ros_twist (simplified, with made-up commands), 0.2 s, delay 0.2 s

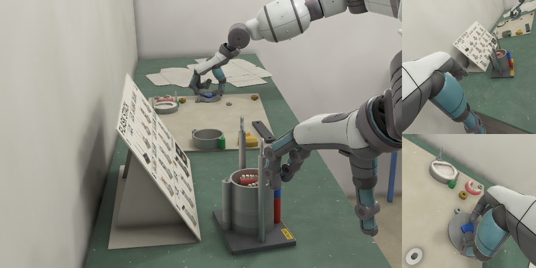R 649 -784 19, 1 -1 -100, 98 -18 1, 14, tips 24 33 133, 26 80 135, 8 54 92. L 551 502 262, 3 -23 -97, -66 73 -19, 119, tips 22 14 152, 30 -130 154, 6 -130 154. Base. Camera 734 1163 620, -3 -93 -36, -100 4 -4

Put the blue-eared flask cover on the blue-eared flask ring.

right_twist: {linear: {x: -0.001, y: 0.000, z: 0.021}, angular: {x: 0.00, y: 0.00, z: 0.00}}
right_gripper: {position: 0.000}
right_thumb: {thumb_x: 0.002, thumb_y: 0.009, thumb_z: 0.001}
right_index: {index_x: 0.002, index_y: -0.009, index_z: 0.000}
right_middle: {middle_x: 0.005, middle_y: 0.001, middle_z: -0.017}
left_twist: {linear: {x: 0.000, y: 0.000, z: 0.000}, angular: {x: 0.00, y: 0.00, z: 0.00}}
left_gripper: {position: 0.119}
left_thumb: {thumb_x: 0.000, thumb_y: 0.000, thumb_z: 0.000}
left_index: {index_x: 0.000, index_y: 0.000, index_z: 0.000}
left_middle: {middle_x: 0.000, middle_y: 0.000, middle_z: 0.000}
cmd_vel: {linear: {x: 0.000, y: 0.000}, angular: {z: 0.00}}
